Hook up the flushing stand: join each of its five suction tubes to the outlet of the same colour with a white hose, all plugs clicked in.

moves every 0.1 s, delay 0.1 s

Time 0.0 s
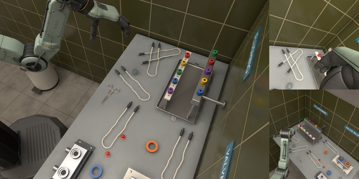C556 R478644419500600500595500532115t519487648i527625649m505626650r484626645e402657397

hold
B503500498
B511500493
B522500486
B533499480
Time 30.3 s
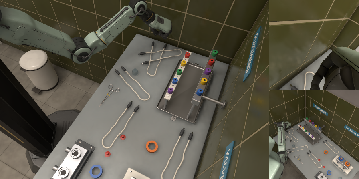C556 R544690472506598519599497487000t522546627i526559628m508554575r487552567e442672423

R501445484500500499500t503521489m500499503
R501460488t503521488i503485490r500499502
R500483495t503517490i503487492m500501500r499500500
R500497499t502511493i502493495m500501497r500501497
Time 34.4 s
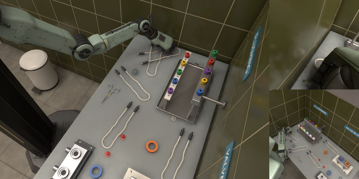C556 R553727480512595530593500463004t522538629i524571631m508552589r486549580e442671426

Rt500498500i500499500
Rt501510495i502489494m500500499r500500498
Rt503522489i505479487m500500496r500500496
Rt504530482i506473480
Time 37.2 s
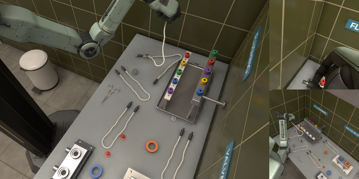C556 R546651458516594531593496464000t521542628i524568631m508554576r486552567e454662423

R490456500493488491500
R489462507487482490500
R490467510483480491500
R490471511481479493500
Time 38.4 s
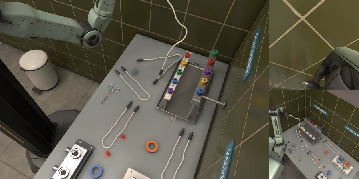C556 R533636469532593483578485560000t521542628i524568631m508554576r486552567e452658433

R492530511486481497500
R493528510489485496500
R495523508493490498500
R497518506497496499500
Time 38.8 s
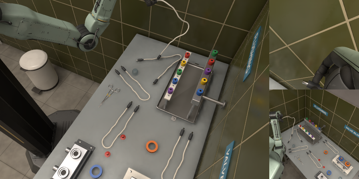C556 R530649474542587474559496580000t521542628i524568631m508554576r486552567e446665432

R499510503
R499503501500500500500
hold
hold
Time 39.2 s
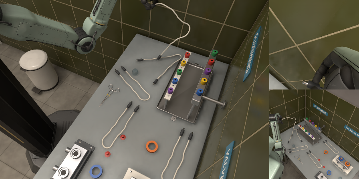C556 R530652475543586473558497581000t521542628i524568631m508554576r486552567e445666432

hold
hold
hold
R503500493
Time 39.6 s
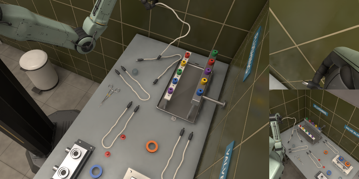C556 R530652475542587473558497581000t521542628i524568631m508554576r486552567e445666431

R506500485500499499500
R512501478499498497500
R519503475498498494500
R527506474496497489500
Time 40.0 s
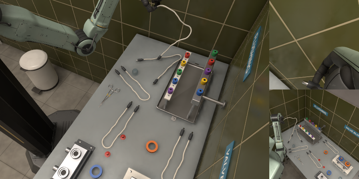C556 R534653468546585473556496583000t521542628i524568631m508554576r486552567e446668426

R531509473495495485500
R534512473494493482500
R535516474493493481500
R535519475492494482500
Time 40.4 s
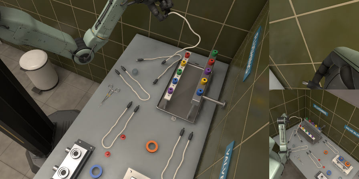C556 R549656456566570472548491587000t521542628i524568631m508554576r486552567e442675416

R534521476493494482500
R533524476493494482500
R532527476492495483500
R530529477492496484500
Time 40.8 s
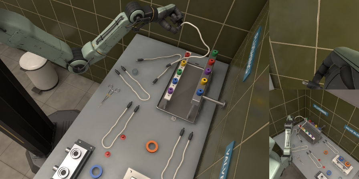C556 R565665445583548471538490592000t521542628i524568631m508554576r486552567e437680408

R526532479493496486500
R519533483495497489500
R513531488497498493500
R507526494498499496500
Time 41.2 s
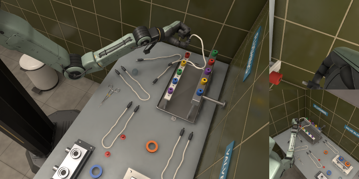C556 R575678437591529472532492595000t521542628i524568631m508554576r486552567e434682403

R503519498
R500511499
hold
hold
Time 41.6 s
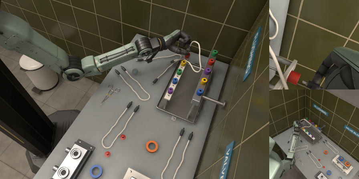C556 R577685436592527472531493595000t521542628i524568631m508554576r486552567e434683403

hold
hold
hold
R500502501501500500500
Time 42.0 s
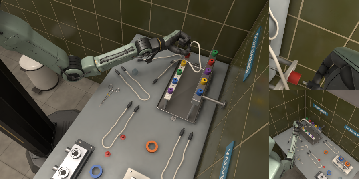C556 R577685436592527472531493595000t521542628i524568631m508554576r486552567e434683403

R500504501502500501500
R500504501
R501503500
R500504500
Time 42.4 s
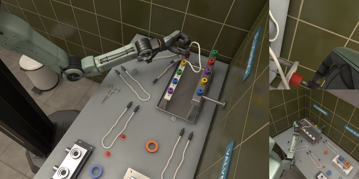C556 R577686436592528472531491595000t521542628i524568631m508554576r486552567e434682403

R500506500
R500505500
hold
hold
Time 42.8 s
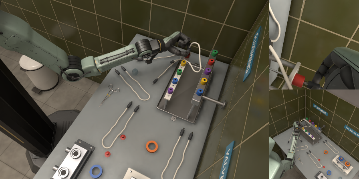C556 R577688436592528472531491595000t520542628i524568631m508554576r486552567e433683403

hold
hold
R500506500
R500510500
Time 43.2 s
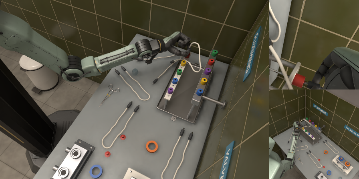C556 R577688436592528472531491595000t520542628i524568631m508554576r486552567e433683403

R500513499
R501515498
R500517496
R500520495
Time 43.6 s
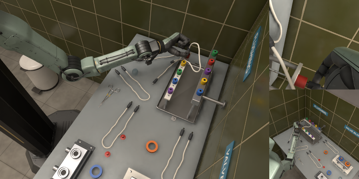C556 R577689436592527473531490595000t519543628i524568631m508554576r486552567e433683403

R500523494
R500525493
R500524493
R500519493
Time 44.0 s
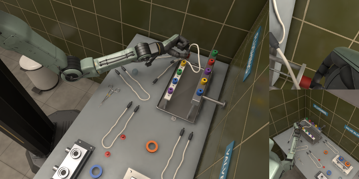C556 R576691435592527473531490595000t517545627i524570631m508554576r486552567e433683402

hold
R501519494
hold
R501517495t507520488i505474485
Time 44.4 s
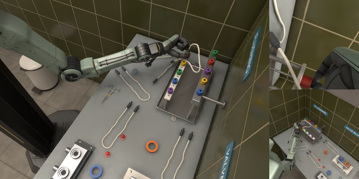C556 R576691435592527473531489594000t517546627i524571631m508554576r486552567e433683402

R501509499t503507497i502490496
R502501502t500499500i500499500
R502500503i499500500
R502500501i500501500
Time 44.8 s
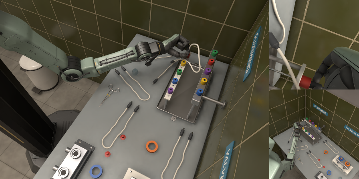C556 R576691436592529472531491595001t517543628i524571632m508554576r486552567e433683403

Rt500500499i500501500
R501500501t500498500i500503500
R501500502t502494500i499506499m500499504r500499503
Rt504492501i499506499m500500507r500499506
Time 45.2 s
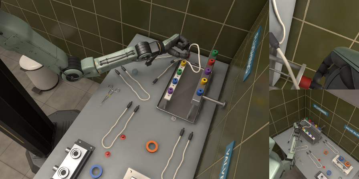C556 R577691436592528472531491595005t517540627i524575631m508554577r486551568e433683403

Rt506493501i500503499m500500507r500499506
R499500500t504497501m500500507r500499507
R494499500m499499506r500499506
R487499503t500498500i500503500m499499505r500498505
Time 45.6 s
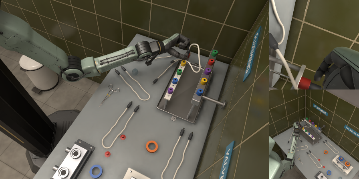C556 R576691436592528472531491595012t523534629i524578631m508553587r486550577e432683403

R478498506i499503500
R470497508m500500501
R463505506501500503500
R460513502502500506500
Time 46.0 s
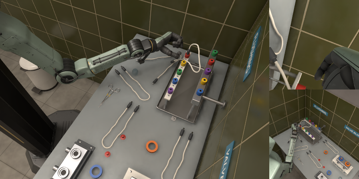C556 R563691439591530473531491595016t522532628i523581631m508552589r486548579e422688402

R461516501502500506500
R464514501502501506500
R472511501502501505500
R480508501501500504500
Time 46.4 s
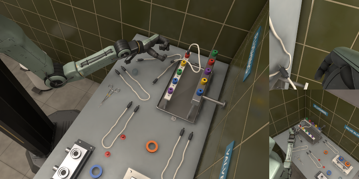C556 R547697440588539473532491594016t522532628i523581631m508552589r486548579e409692399

R490505501
hold
hold
hold
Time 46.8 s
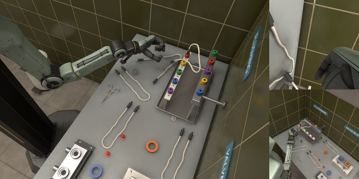C556 R545699440588540474532492594016t522532628i523581631m508552589r486548579e407693399

hold
R503500499504501502500
R508501499508502505500
R515507499513503508500
R520514499517504510500
